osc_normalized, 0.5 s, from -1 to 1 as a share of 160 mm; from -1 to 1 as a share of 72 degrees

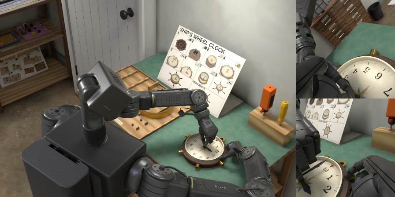R 576 -188 833, -13 66 -74, 98 20 1, 39, tips 16 5 104, 15 76 106, 5 37 61, -8 34 54, -17 33 49. L 557 -104 850, 0 0 -100, 35 94 0, 0, tips 13 -34 103, 14 -42 105, 6 -37 55, -8 -35 50, -18 -34 45. Base. Camera -530 -652 2054, 61 48 -63, 61 -79 -1

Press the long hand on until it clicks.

[-0.002, 0.002, 0.012, 0.000, 0.000, 0.000, 0.01, 0.000, 0.000, 0.000, 0.000, 0.000, 0.000, 0.000, 0.000, 0.000, 0.000, 0.000, 0.000, 0.000, 0.000, 0.000, 0.000, 0.000, 0.000, 0.001, -0.001, -0.004, 0.99, 0.000, 0.000, 0.000, 0.000, 0.000, 0.000, 0.000, 0.000, 0.000, 0.000, 0.000, 0.000, 0.000, 0.000, 0.000, 0.000, 0.000, 0.000]
